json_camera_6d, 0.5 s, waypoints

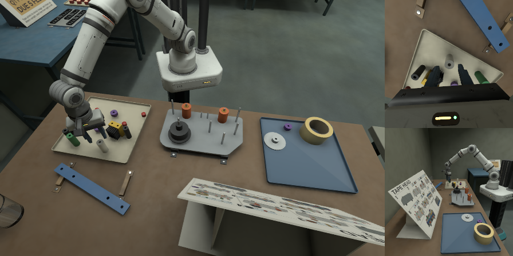R -369 36 742, -1 61 79, -92 31 -24, 44. Base. Camera 721, 2 -61 -79
{"arm": {"position": [-0.369, 0.036, 0.742], "rotation": [0.390, 0.732, -0.559, -0.921, 0.306, -0.242], "gripper": 0.044}, "base": [0.000, 0.000, 0.000]}

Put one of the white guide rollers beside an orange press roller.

{"arm": {"position": [-0.371, 0.063, 0.776], "rotation": [0.390, 0.732, -0.558, -0.921, 0.302, -0.247], "gripper": 0.044}, "base": [0.000, 0.000, 0.000]}
